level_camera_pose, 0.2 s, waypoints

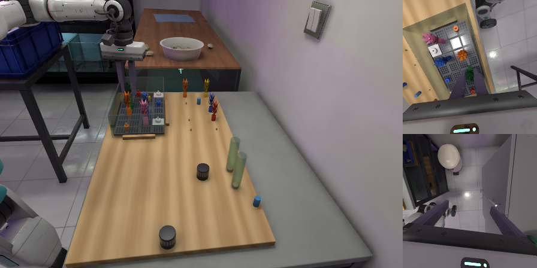R -98 253 -207, 0 100 0, -8 0 -100, 128. L -234 384 760, 0 100 0, -100 0 4, 22. Base. Camera 486, 4 59 80, 100 -6 0
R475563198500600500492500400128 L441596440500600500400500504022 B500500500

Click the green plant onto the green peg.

R476563198 L441598440500600500400500504001
